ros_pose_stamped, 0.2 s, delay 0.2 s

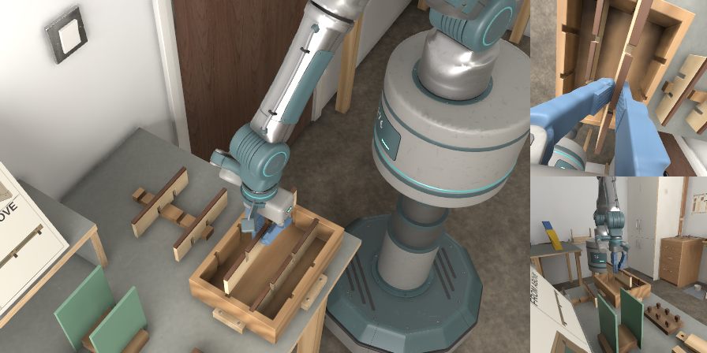R 506 271 120, 0 -1 -100, 73 -68 1, 8. Base. Camera 622 953 1151, -11 -62 -78, -98 18 0
pose: {position: {x: 0.5058, y: 0.2707, z: 0.1204}, orientation: {x: 0.916, y: 0.401, z: -0.004, w: 0.005}}
gripper: {position: 0.0079}
base: {forward: 0.0000, left: 0.0000, turn_left: 0.000}

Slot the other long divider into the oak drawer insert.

pose: {position: {x: 0.5055, y: 0.2706, z: 0.1160}, orientation: {x: 0.916, y: 0.401, z: -0.003, w: 0.005}}
gripper: {position: 0.0001}
base: {forward: 0.0000, left: -0.0001, turn_left: 0.000}
